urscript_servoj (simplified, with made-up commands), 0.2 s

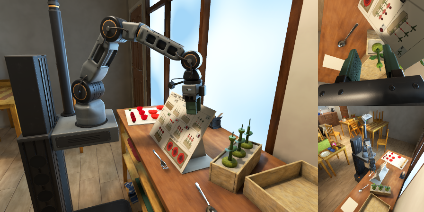R joints 40 27 89 0 59 8, 451 -329 280, 7 -6 -100, 74 67 1, 43. Torso joints 577. Base. Camera 91 -939 500, 32 90 -28, 94 -33 0
servoj([0.6964, 0.4770, 1.5478, -0.0069, 1.0262, 0.1375])
rq_move(139)
set_torso([0.577])
set_base([0.000, 0.000, 0.0000])

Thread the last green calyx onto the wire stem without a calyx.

servoj([0.6068, 0.3506, 1.7331, -0.0027, 1.0358, 0.2855])
